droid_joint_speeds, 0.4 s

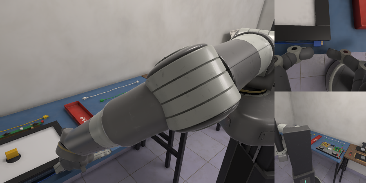R joints -48 82 -48 100 38 23 134, 613 -68 837, 18 -55 -82, -87 -48 13, 26, tips 0 -26 158, 30 124 157, 0 23 160, -30 125 156. Torso joints 918. Base. Camera 436 501 1447, -9 -88 -46, -100 9 3

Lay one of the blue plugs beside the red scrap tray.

[0.04, 0.05, 0.01, -0.06, 0.00, 0.01, 0.00, 0.83, 0.000, 0.000, 0.000, 0.000, 0.000, 0.000, 0.000, 0.000, 0.000, 0.000, 0.000, 0.000, -0.001, 0.000, 0.000, 0.000]
